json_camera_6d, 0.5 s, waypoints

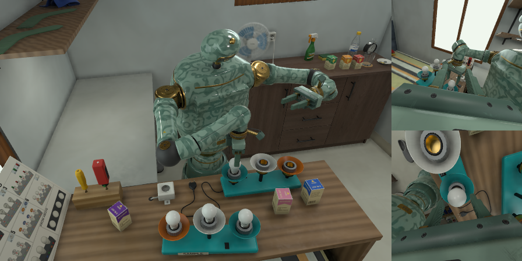R 166 113 1096, 3 79 61, -4 61 -79, 62. L 367 -105 1046, -88 31 -36, -48 -52 71, 42. Base. Camera 949, -3 -79 -61
{"right": {"position": [0.166, 0.113, 1.096], "rotation": [0.999, 0.001, -0.049, -0.039, 0.608, -0.793], "gripper": 0.062}, "left": {"position": [0.367, -0.105, 1.046], "rotation": [-0.036, -0.793, -0.608, -0.476, -0.521, 0.708], "gripper": 0.042}, "base": [0.000, 0.000, 0.000]}

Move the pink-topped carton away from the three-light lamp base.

{"right": {"position": [0.233, 0.109, 1.037], "rotation": [0.841, -0.170, 0.514, 0.523, 0.502, -0.689], "gripper": 0.071}, "left": {"position": [0.395, -0.127, 1.050], "rotation": [-0.032, -0.790, -0.612, -0.471, -0.528, 0.707], "gripper": 0.042}, "base": [0.000, 0.000, 0.000]}
